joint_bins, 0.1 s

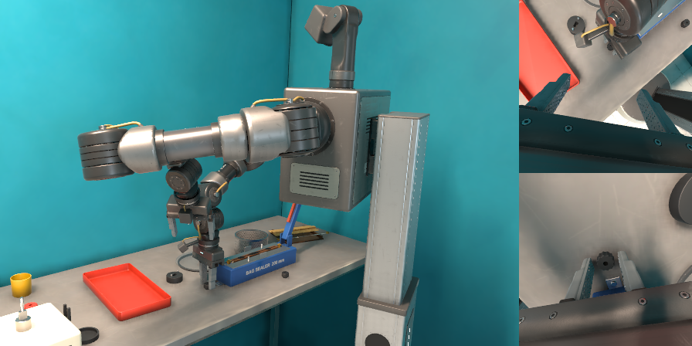R joints 70 -3 -115 75 -62 -14 -78, 444 -7 21, 0 0 -100, 92 -38 0, 36. L joints 80 39 -94 131 -62 -21 -77, 412 122 230, 14 -41 -90, -95 -32 0, 97. Torso joints 834. Base. Camera -288 1141 656, 43 -88 -20, -89 -45 4

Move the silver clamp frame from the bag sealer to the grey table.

131 129 130 133 125 128 132 84 128 128 128 128 128 128 128 225 128 128 128 128
